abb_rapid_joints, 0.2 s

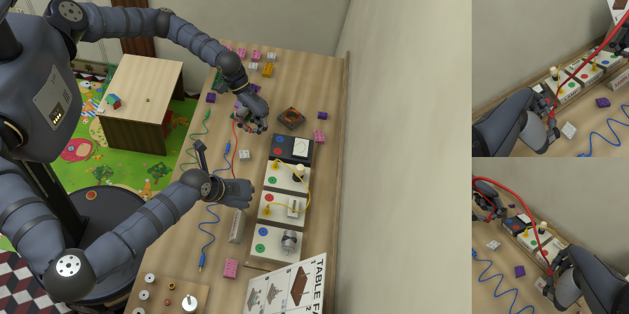R joints 84 40 -95 99 64 -47 58, 590 -88 127, -7 27 -96, 96 27 0, 2, tips 17 35 107, 18 58 108, 6 45 63, -10 44 56, -22 42 50. L joints 53 45 -55 97 60 -58 36, 603 152 111, -5 -28 -96, -98 22 -1, 2, tips 21 -34 107, 19 -57 108, 7 -45 62, -10 -43 56, -22 -42 51. Torso joints 683. Base. Camera 644 -663 1104, -6 58 -81, 99 15 4
T_ROB_R: MoveAbsJ [84.5,40.0,-95.2,98.8,63.7,-46.7,58.1], vmax, fine, tool0;
T_ROB_R: g_MoveTo 1.6;
T_ROB_R: Set_thumb [17.4,35.2,106.5];
T_ROB_R: Set_index [18.2,58.4,108.2];
T_ROB_R: Set_middle [6.2,45.1,62.5];
T_ROB_R: Set_ring [-10.5,43.6,55.7];
T_ROB_R: Set_little [-22.1,41.7,50.3];
T_ROB_L: MoveAbsJ [53.5,45.5,-55.5,96.6,60.0,-58.2,36.0], vmax, fine, tool0;
T_ROB_L: g_MoveTo 2.0;
T_ROB_L: Set_thumb [21.2,-34.1,106.9];
T_ROB_L: Set_index [18.5,-56.7,107.6];
T_ROB_L: Set_middle [6.6,-45.4,62.3];
T_ROB_L: Set_ring [-10.1,-43.3,56.1];
T_ROB_L: Set_little [-21.7,-41.5,50.9];
Set_torso [683.5];
Set_base [0.0,0.0,0.0];

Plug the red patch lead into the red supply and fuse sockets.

T_ROB_R: MoveAbsJ [80.9,36.2,-92.3,87.0,77.6,-38.2,45.3], vmax, fine, tool0;
T_ROB_R: g_MoveTo 0.2;
T_ROB_R: Set_thumb [21.1,58.4,89.6];
T_ROB_R: Set_index [23.2,36.9,92.2];
T_ROB_R: Set_middle [6.2,45.1,62.6];
T_ROB_R: Set_ring [-10.7,43.8,55.6];
T_ROB_R: Set_little [-21.5,41.3,50.3];
T_ROB_L: MoveAbsJ [52.8,42.0,-52.6,86.4,69.5,-52.9,28.5], vmax, fine, tool0;
T_ROB_L: g_MoveTo 0.0;
T_ROB_L: Set_thumb [22.0,-55.1,92.4];
T_ROB_L: Set_index [22.5,-39.8,95.7];
T_ROB_L: Set_middle [6.6,-45.3,61.8];
T_ROB_L: Set_ring [-10.2,-43.5,56.0];
T_ROB_L: Set_little [-21.8,-42.0,50.4];
Set_base [-0.1,0.0,0.0];
